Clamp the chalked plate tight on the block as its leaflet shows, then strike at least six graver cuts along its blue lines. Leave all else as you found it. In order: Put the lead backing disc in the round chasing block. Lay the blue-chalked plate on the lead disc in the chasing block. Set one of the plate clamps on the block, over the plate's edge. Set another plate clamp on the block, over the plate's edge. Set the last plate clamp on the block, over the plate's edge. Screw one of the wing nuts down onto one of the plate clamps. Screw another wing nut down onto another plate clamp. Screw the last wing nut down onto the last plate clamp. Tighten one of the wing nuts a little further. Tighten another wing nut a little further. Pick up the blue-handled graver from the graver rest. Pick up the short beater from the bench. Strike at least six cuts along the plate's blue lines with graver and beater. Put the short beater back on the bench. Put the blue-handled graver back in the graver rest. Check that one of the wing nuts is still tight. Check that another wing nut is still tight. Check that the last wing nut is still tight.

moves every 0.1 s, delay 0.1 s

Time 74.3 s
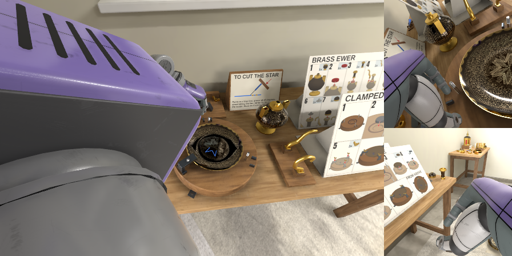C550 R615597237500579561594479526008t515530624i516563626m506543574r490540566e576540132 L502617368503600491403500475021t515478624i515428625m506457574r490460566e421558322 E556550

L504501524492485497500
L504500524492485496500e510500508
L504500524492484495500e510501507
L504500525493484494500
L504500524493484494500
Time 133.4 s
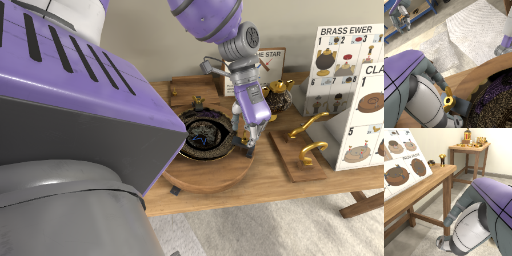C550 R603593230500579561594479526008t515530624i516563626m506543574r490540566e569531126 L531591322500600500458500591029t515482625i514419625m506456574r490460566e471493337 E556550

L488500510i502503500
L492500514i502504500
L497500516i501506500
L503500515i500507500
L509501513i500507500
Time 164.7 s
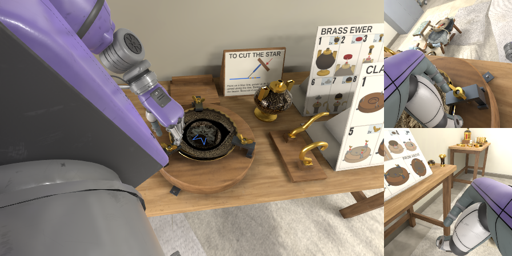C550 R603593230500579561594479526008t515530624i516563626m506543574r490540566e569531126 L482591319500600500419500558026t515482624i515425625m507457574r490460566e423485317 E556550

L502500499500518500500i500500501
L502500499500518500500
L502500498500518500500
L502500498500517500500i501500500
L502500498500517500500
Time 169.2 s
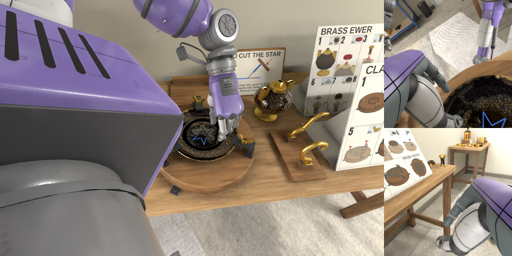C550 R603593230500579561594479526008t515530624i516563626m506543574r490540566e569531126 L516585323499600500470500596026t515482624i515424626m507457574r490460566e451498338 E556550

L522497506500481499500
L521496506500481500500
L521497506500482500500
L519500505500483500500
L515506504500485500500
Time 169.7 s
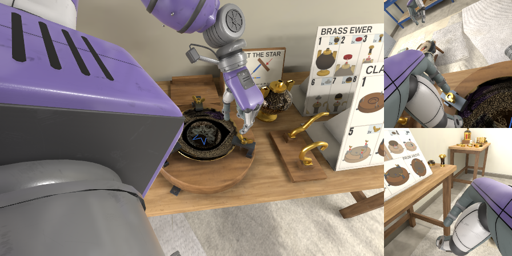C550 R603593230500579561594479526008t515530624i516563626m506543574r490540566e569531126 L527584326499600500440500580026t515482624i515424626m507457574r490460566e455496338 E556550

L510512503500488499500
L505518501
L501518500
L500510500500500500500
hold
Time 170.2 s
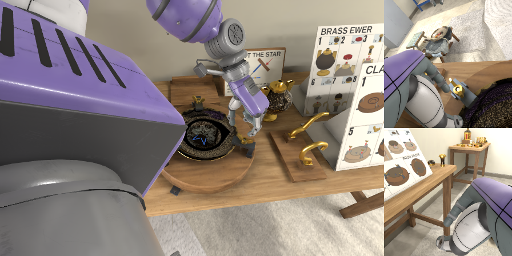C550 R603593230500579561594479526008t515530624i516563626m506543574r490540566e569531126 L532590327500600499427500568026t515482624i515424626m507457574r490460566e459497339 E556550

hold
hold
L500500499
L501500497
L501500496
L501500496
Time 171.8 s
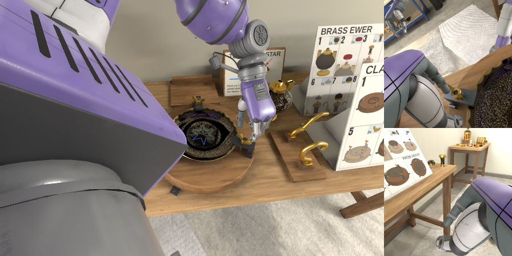C550 R603593230500579561594479526008t515530624i516563626m506543574r490540566e569531126 L535591325500600499470501595025t515482624i515427625m507457574r490460566e472502341 E556550

L500500496500520501500
L499501496500520500500i501495501
L498500496500520500500i501495501
L498500496500519501500i501494501
L498501496500519501500e514504498
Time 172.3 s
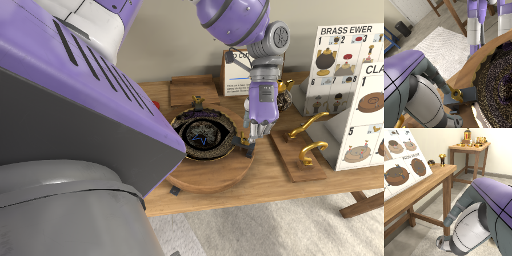C550 R603593230500579561594479526008t515530624i516563626m506543574r490540566e569531126 L537591323500600500505500600025t515482624i514427625m507457574r490460566e481503340 E556550

L497501496500520501500i502493500e509508500
L496501496500521501500e508511501
L495501496500520501500i502491501e508511501
L494501496500520501500e508509500
L494501497500520501500i502489501e507509500
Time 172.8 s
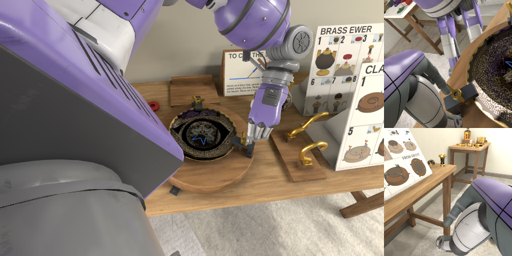C550 R603594230500579561594480526008t515530624i516563626m506543574r490540566e569531126 L538591322500600500539500592024t515482624i515429625m507457574r490460566e487508340 E556550

L493501497500520501500e508506499
L493501498500521501500i503487501e509504498
L492501498500521502500i503486501e507507499
L491501499501520502500i503485501e507506499
L489501501501514502500i504484501
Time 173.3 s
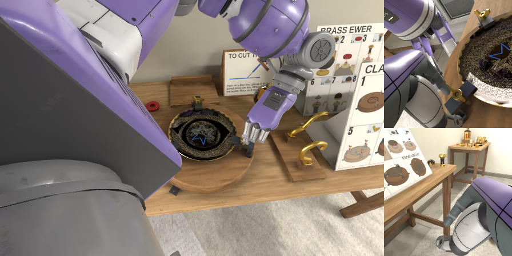C550 R603593230500579561594480526008t515530624i516563626m506543574r490540566e568531126 L538591320501600500568500573023t515481624i515430625m507457574r490460566e492511339 E556550

L498500501500494500500i504483501
Li504482501
Li503484500
Li502488500
Li502489500
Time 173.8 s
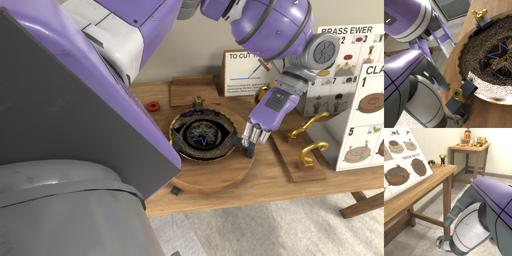C550 R603594230500579561594479526008t515530624i516563626m506543574r490540566e569531126 L539591320501600500569499573027t515481624i516422626m507457574r490460566e493512339 E556550

Li501491500
L497496501
L503486501i498507500
L504480501500498500500i498511500
L500481503500492500500i498510500
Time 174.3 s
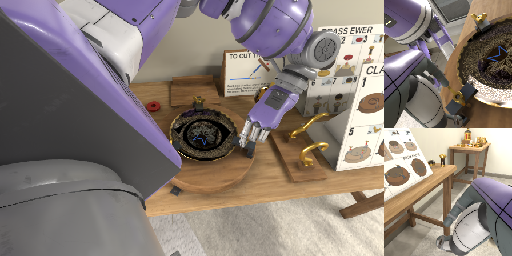C550 R603593230500579561594479526008t515530624i516563626m506543574r490540566e569531126 L539588320501600500569500572031t515482624i517414626m507457574r490460566e493511339 E556550

L494488507500486500500
L490497512500483500500
L488503514500481500500
L487504515499481500500
L487504515499481500500
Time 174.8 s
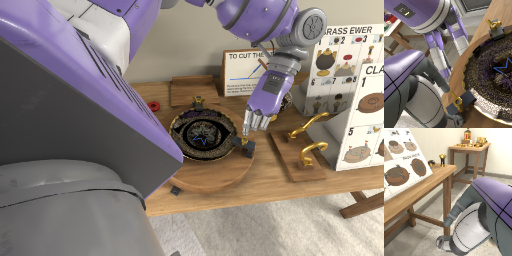C550 R603594230500579561594479526008t515530624i516563626m506543574r490540566e569531126 L535584325501600500549500587026t515482624i515424626m507457574r490460566e484509341 E556550

L487504515500482500500
L487503515500482500500
L487502516500481500500
L487502516500481500500e474508503
L487502515500482501500
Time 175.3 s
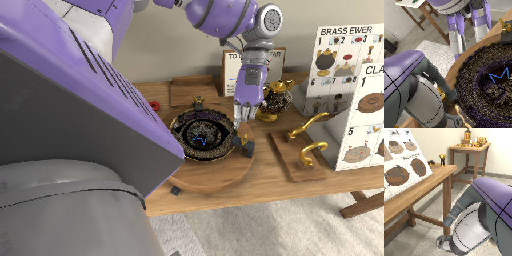C550 R603594230500579561594479526008t515530624i516563626m506543574r490540566e569531126 L528585333501600499515501599026t515482624i515424626m507457574r490460566e470511343 E556550

R500500500 L487502515500482500500
L487500516500481500500
L487500516500481500500
L487500515500482500500
L487500515501481500500
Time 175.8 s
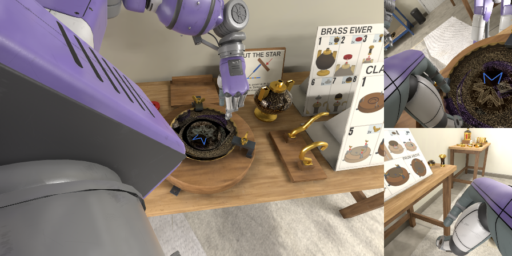C550 R603593230500579561594479526008t515530624i516563626m506543574r490540566e569531126 L521586342501600499480501598026t515482624i515424626m507457574r490460566e456514343 E556550

L487499516501481501500
L487499516500482501500
L487499516500482500500
L487499516500481500500
L487498515500481500500
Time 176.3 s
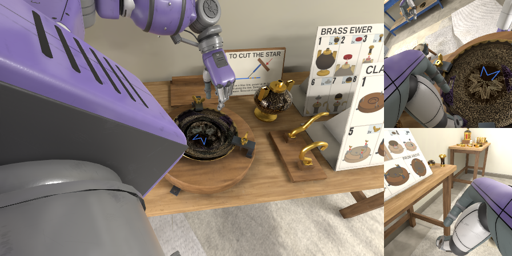C550 R603593230500579561594479526008t515530624i516563626m506543574r490540566e569531126 L514585350500600500448500585026t515482624i515424626m507457574r490460566e442518341 E556550

L488498515500482500500
L488498516500482500500
L487497516500481500500
L487497516500481500500
L486500518500485500500
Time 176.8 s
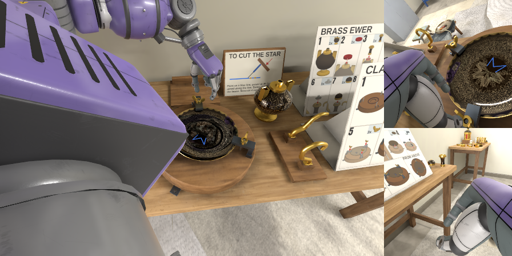C550 R603593230500579561594479526008t515530624i516563626m506543574r490540566e569531126 L507584359501600499421501562026t515482624i515424626m507457574r490460566e430526336 E556550

L483506522500492501500
L485513519
L492518510
L498517503501500500500
L500509500
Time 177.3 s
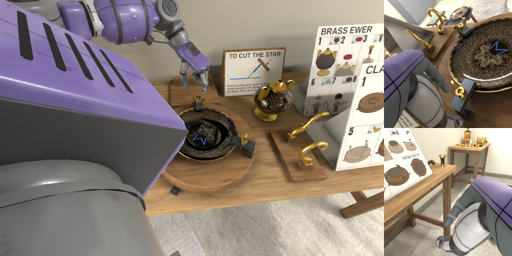C550 R603593230500579561594479526008t515530624i516563626m506543574r490540566e569531126 L500589367500600499413501550026t515482624i515424626m507457574r490460566e427530335 E556550

hold
hold
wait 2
L500500499
L501500498
L502500497
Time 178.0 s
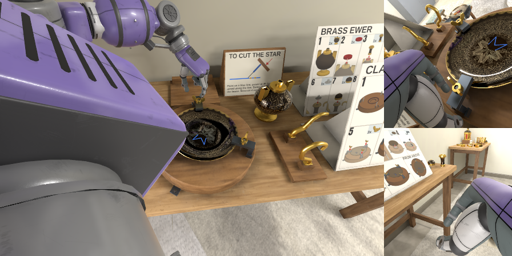C550 R603593230500579561594479526008t515530624i516563626m506543574r490540566e569531126 L500591367500600500413500550026t515482624i515424626m507457574r490460566e427530335 E556550

L503500496
L503500497500504500500
L502500498500511500500
L503500499500517500500
L504500500500519500500e523483512
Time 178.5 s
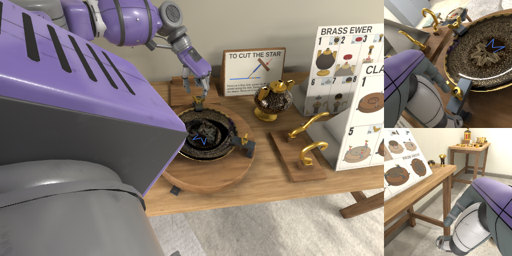C550 R603593230500579561594479526008t515530624i516563626m506543574r490540566e569531126 L501591366500600500417500556026t515482624i515424626m507457574r490460566e429528336 E556550

L503500499499519500500e523487511
L502500498500519500500
L503500498500519500500i501499500
L502500498500519500500
L502500497500519501500
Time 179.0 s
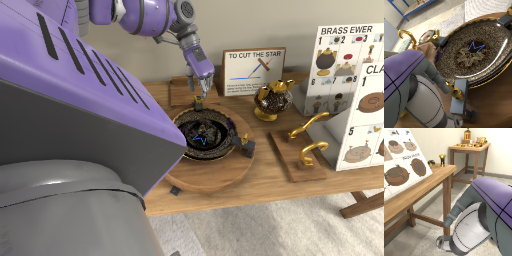C550 R603593229500579561594479526008t515530624i516563626m506543574r490540566e569531126 L503591366501600500441500581025t515482624i514426625m507457574r490460566e441520341 E556550

L501500497500519501500i502497500
L501500496499520500500
L500500496499520500500i502496500
L499500496500520501500i502495501
L498500496500519501500i502494501
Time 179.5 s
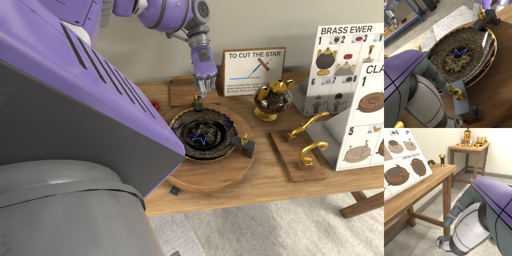C550 R603593229500579561594479526008t515530624i516563626m506543574r490540566e569531126 L505591365501600500473501596024t515481624i515428625m507457574r490460566e453517343 E556550

L498500495500520501500i502493501
L497500495500520501500i502492501
L496500495500520501500i502491501
L495501496500519501500i502490501e510500501
L495501496499520502500i502489501e509502500
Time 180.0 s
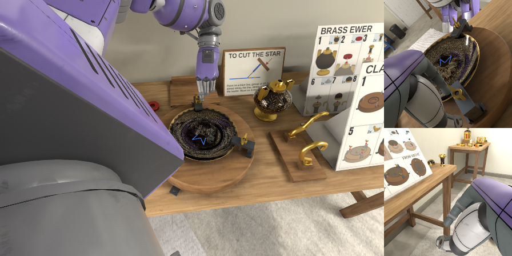C550 R603593229500579561594480526008t515530624i516563626m506543574r490540566e569531126 L506590364501600500507500600024t515481624i515429625m507457574r490460566e462515344 E556550

L494501496499520502500i503488501
L493501496500520501500i503487501
L492500496500520501500i503485501
L491500496500520502500i503484501
L498500500500497500500
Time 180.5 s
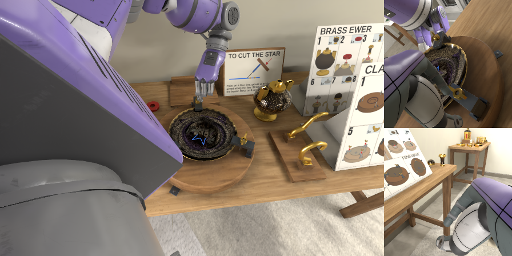C550 R603594230500579561594480526008t515530624i516563626m506543574r490540566e568531126 L508591363502600500541500591023t515481624i515430625m507457574r490460566e467515344 E556550

Li504482501
Li503483501
Li502485501
L495500499500501501500
Li501486500
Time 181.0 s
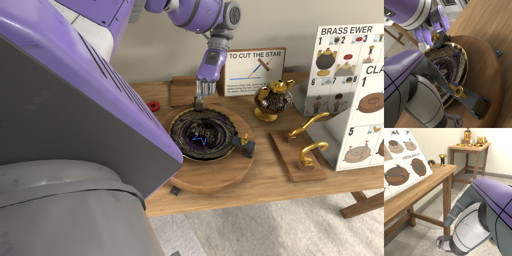C550 R603594230500579561594480526008t515530624i516563626m506543574r490540566e569531126 L509591363502600500538499593026t515481624i517424626m507457574r490460566e468515344 E556550

L495500499i501487500
L497492500i500488500
L500483501
L502479501501496501500i500492499
L505480502501491502500i499507499
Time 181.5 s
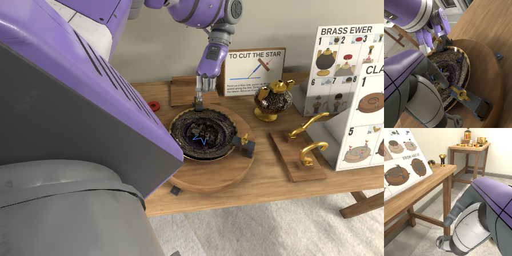C550 R603593230500579561594479526008t515530624i516563626m506543574r490540566e569531126 L509586364502600500538499593032t515482624i516412626m507457574r490460566e468514344 E556550

L506487502501487503500i499511500
L508493503502484504500i499510500
L509495503502482504500
L509496502501482504500
L508496502501482504500
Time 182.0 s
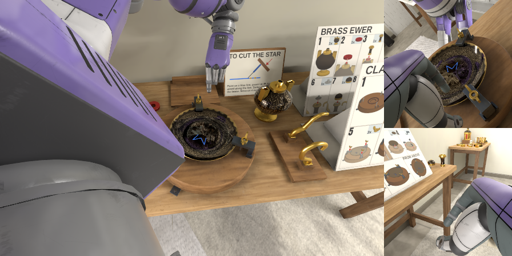C550 R603593230500579561594479526008t515530624i516563626m506543574r490540566e569531126 L513580365495600502511498599026t515482624i515424626m507457574r490460566e469511343 E556550

L508497503501482504500
L509496503500482504500
L509497503500482505500
L508497503500482505500e501503500
L508497503499482504500
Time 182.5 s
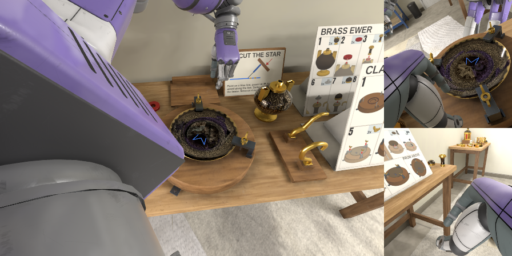C550 R603593230500579561594479526008t515530624i516563626m506543574r490540566e569531126 L517578366486599500477497597026t515482624i515424626m507457574r490460566e472511343 E556550

L508497503499482504500
L508496503499482504500
L508496503499482503500
L508496504499482504500
L508497504498482504500
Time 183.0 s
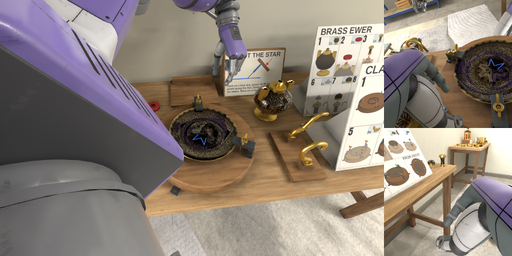C550 R603594230500579561594479526008t515530624i516563626m506543574r490540566e569531126 L521576368480598492446496584026t515482624i515424626m507457574r490460566e473512343 E556550

L508497504498482503500
L508497504498482503500
L508497504497482503500
L508497504497483503500
L507497504497482503500
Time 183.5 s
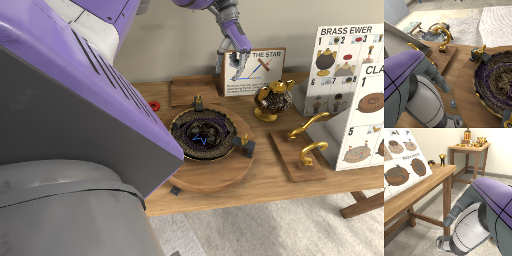C550 R603594230500579561594479526008t515530624i516563626m506543574r490540566e569531126 L526574369478596480421495561026t515482624i515424626m507457574r490460566e473511343 E556550

L507496504497482503500
L507497505497482502500
L507497505497482502500
L507497504496482502500
L506497504496483502500
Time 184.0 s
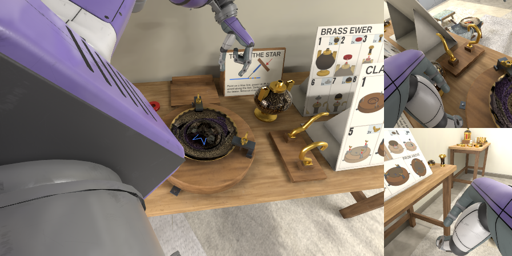C550 R603594230500579561594479526008t515530624i516563626m506543574r490540566e569531126 L530572371483593467405493532026t515482624i515424626m507457574r490460566e471511343 E556550

L506496505496482501500
L506496505496482501500e488500500
L506497505496482501500
L506497505496482500500
L506497504496482500500
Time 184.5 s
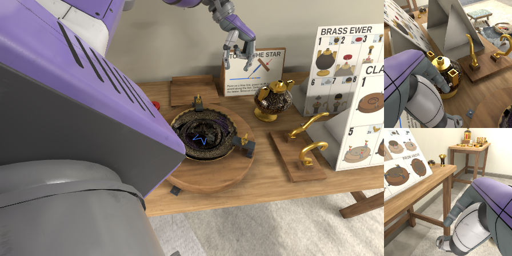C550 R603594230500579561594479526008t515530624i516563626m506543574r490540566e569531126 L533571373493589456400492499026t515482624i515424626m507457574r490460566e467510343 E556550

L506497504495482500500
L506497504496482500500
L505497505496482499500
L505497505496482499500
L505497504496482499500
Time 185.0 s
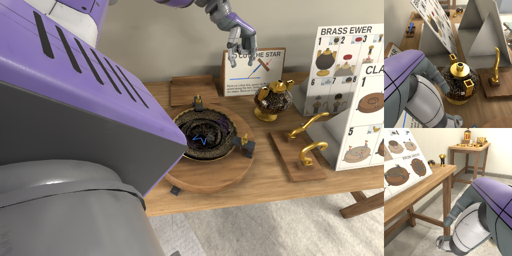C550 R603594230500579561594479526008t515530624i516563626m506543574r490540566e569531126 L537569376511585449406492466026t515482624i515424626m507457574r490460566e461508343 E556550

L505497504496482499500
L505497504496482498500
L506497504496483498500e493491496
L506497504497483498500e498485495
L506497504497482498500e501480493
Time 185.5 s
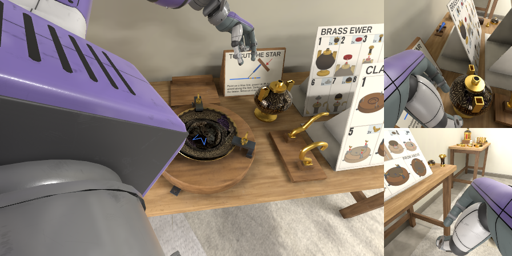C550 R603593230500579561594479526008t515530624i516563626m506543574r490540566e569531126 L541567378530581449422490438026t515482624i515424626m507457574r490460566e455504341 E556550

L505497504497482497500e503480493
L504498504497482497500e504481493
L505498504497482497500e506482493
L505498504497482497500e507483493
L505497504498482497500e507485493
